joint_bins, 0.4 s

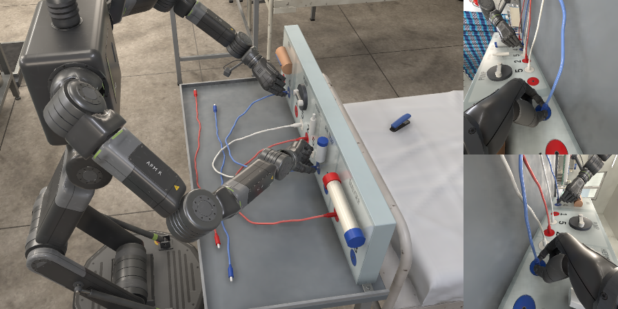R joints 46 31 -70 79 52 -19 -60, 583 -71 56, 77 0 -64, 0 100 1, 1, tips 14 35 124, 16 57 125, 7 45 63, -10 43 56, -22 41 51. L joints 70 52 -109 69 8 22 6, 584 308 56, 75 1 -66, -1 100 0, 0, tips 14 -36 124, 17 -57 126, 7 -45 63, -10 -43 56, -22 -42 51. Torso joints 378. Base. Camera 221 -1033 1064, 9 72 -69, 99 -14 -1

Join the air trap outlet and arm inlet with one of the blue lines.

124 129 131 131 122 127 131 6 128 115 132 126 141 133 128 128 128 128 128 128 128 128 128 126 131 130 133 128 126 125 5 128 141 132 126 114 133 128 128 128 128 128 128 128 128 128 128 128 128 128
